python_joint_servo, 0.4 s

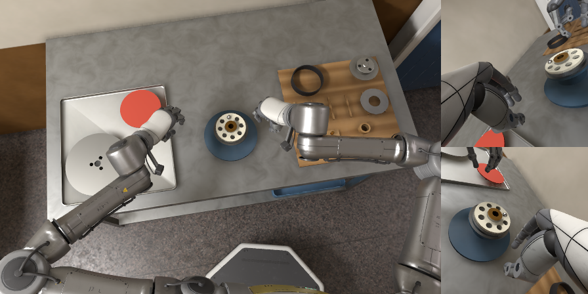R joints 86 39 -69 114 68 -65 46, 597 82 114, 1 0 -100, 62 78 1, 17, tips 15 27 134, 16 74 135, 7 47 78, -11 43 71. L joints 34 105 -44 133 56 -20 45, 571 359 114, 31 -16 -94, -83 43 -34, 22, tips 15 -32 134, 25 -70 136, 6 -69 136, -11 -70 131. Torso joints 544. Base. Camera 198 177 1138, 29 4 -95, 7 -100 -2
right.servo_j([1.503, 0.681, -1.198, 1.983, 1.188, -1.127, 0.796])
right.gripper.move(0.017)
right.move_thumb(0.015, 0.027, 0.134)
right.move_index(0.016, 0.074, 0.135)
right.move_middle(0.007, 0.047, 0.078)
right.move_ring(-0.011, 0.043, 0.071)
left.servo_j([0.599, 1.825, -0.774, 2.313, 0.971, -0.351, 0.784])
left.gripper.move(0.022)
left.move_thumb(0.015, -0.032, 0.134)
left.move_index(0.025, -0.070, 0.136)
left.move_middle(0.006, -0.069, 0.136)
left.move_ring(-0.011, -0.070, 0.131)
torso.move(0.544)
base.move(0.000, 0.000, 0.000)

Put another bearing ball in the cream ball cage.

right.servo_j([1.438, 0.866, -1.212, 2.219, 1.053, -1.259, 1.132])
right.gripper.move(0.016)
right.move_index(0.016, 0.073, 0.135)
right.move_middle(0.006, 0.047, 0.080)
left.servo_j([0.604, 1.827, -0.775, 2.313, 0.981, -0.353, 0.778])
left.move_thumb(0.015, -0.031, 0.134)
left.move_index(0.025, -0.069, 0.136)
left.move_middle(0.006, -0.070, 0.136)
torso.move(0.543)
